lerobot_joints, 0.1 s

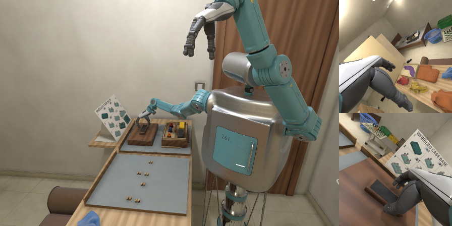R joints -34 43 93 49 58 -64 -42, -31 -821 112, 0 0 -100, 59 -81 0, 60, tips 15 9 124, 24 84 125, 6 84 126. L joints 142 -22 0 23 1 -113 23, 441 9 778, 20 -1 -98, -98 0 -20, 96, tips 15 12 123, 21 -106 124, 4 -106 125. Torso joints 438. Base. Camera 925 332 847, -68 -62 -39, -67 74 -1
{"right_j1.pos": -33.8, "right_j2.pos": 42.7, "right_j3.pos": 93.0, "right_j4.pos": 49.2, "right_j5.pos": 58.2, "right_j6.pos": -63.6, "right_j7.pos": -41.7, "right_grip.pos": 63, "right_thumb_x.pos": 14.7, "right_thumb_y.pos": 9.0, "right_thumb_z.pos": 124.4, "right_index_x.pos": 24.2, "right_index_y.pos": 83.9, "right_index_z.pos": 125.5, "right_middle_x.pos": 6.3, "right_middle_y.pos": 84.2, "right_middle_z.pos": 125.6, "left_j1.pos": 141.7, "left_j2.pos": -22.1, "left_j3.pos": -0.5, "left_j4.pos": 22.6, "left_j5.pos": 0.9, "left_j6.pos": -112.9, "left_j7.pos": 22.7, "left_grip.pos": 100, "left_thumb_x.pos": 15.2, "left_thumb_y.pos": 12.0, "left_thumb_z.pos": 123.1, "left_index_x.pos": 21.2, "left_index_y.pos": -105.7, "left_index_z.pos": 124.2, "left_middle_x.pos": 4.1, "left_middle_y.pos": -106.2, "left_middle_z.pos": 125.3, "t1.pos": 438.2, "forward.pos": 0.0, "left.pos": 0.0, "turn_left.pos": 0.0}

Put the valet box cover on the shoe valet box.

{"right_j1.pos": -31.7, "right_j2.pos": 42.8, "right_j3.pos": 91.8, "right_j4.pos": 44.8, "right_j5.pos": 58.6, "right_j6.pos": -60.5, "right_j7.pos": -45.3, "right_grip.pos": 52, "right_thumb_x.pos": 15.5, "right_thumb_y.pos": 14.7, "right_thumb_z.pos": 124.4, "right_index_x.pos": 24.2, "right_index_y.pos": 79.0, "right_index_z.pos": 125.5, "right_middle_x.pos": 6.3, "right_middle_y.pos": 79.5, "right_middle_z.pos": 125.6, "left_j1.pos": 141.6, "left_j2.pos": -22.1, "left_j3.pos": -0.5, "left_j4.pos": 22.7, "left_j5.pos": 0.9, "left_j6.pos": -113.0, "left_j7.pos": 22.7, "left_grip.pos": 100, "left_thumb_x.pos": 15.2, "left_thumb_y.pos": 12.0, "left_thumb_z.pos": 123.1, "left_index_x.pos": 21.2, "left_index_y.pos": -105.7, "left_index_z.pos": 124.2, "left_middle_x.pos": 4.1, "left_middle_y.pos": -106.2, "left_middle_z.pos": 125.3, "t1.pos": 438.1, "forward.pos": 0.0, "left.pos": 0.0, "turn_left.pos": 0.0}
